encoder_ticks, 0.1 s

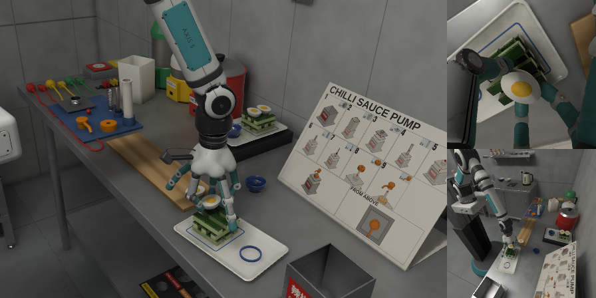R joints 25 46 107 1 27 -27, 509 -212 82, 0 1 -100, 100 2 0, 41, tips 0 -28 146, 100 -33 139, 17 23 147, -17 24 146, -100 -33 139. Torso joints 815. Camera -75 -787 672, 64 60 -48, 70 -71 5
2338,2574,3269,2055,2351,1738,41,0,-28,146,100,-33,139,17,23,147,-17,24,146,-100,-33,139,815

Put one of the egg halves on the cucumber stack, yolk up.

2338,2595,3261,2055,2337,1739,26,0,-25,146,101,-33,139,14,20,146,-14,21,145,-100,-33,140,815
